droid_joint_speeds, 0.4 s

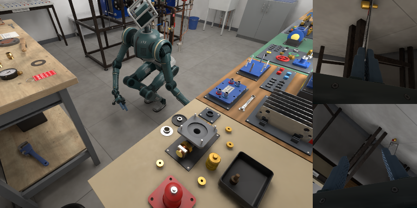R joints 32 12 -78 53 -29 30 1, 418 93 289, 17 92 -34, -61 -18 -77, 60. L joints 0 16 104 46 -126 53 74, 118 671 203, 60 45 -66, -52 85 10, 4. Torso joints 23. Base. Camera 982 1088 1354, -52 -53 -67, -72 70 1

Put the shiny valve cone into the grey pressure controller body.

[0.00, 0.00, 0.00, 0.00, 0.00, 0.00, 0.00, 0.46, 0.00, 0.00, 0.00, 0.00, 0.00, 0.00, 0.00, 1.00, 0.000, 0.025, -0.106, -0.002]
